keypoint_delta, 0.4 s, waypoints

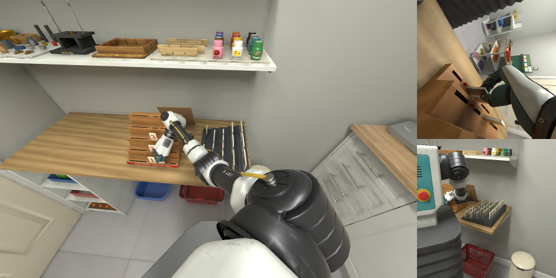R -263 611 450, -57 82 3, -7 -1 -100, 1, tips 15 39 125, 24 55 126, 7 55 126, -10 42 56, -22 42 51. Base. Head -45 46. Camera 686, 0 72 70, 100 0 0

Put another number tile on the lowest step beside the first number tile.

R500509500500499495500499504t502511496i498495498m499493497r500501500l500500500 B500500500 E501500
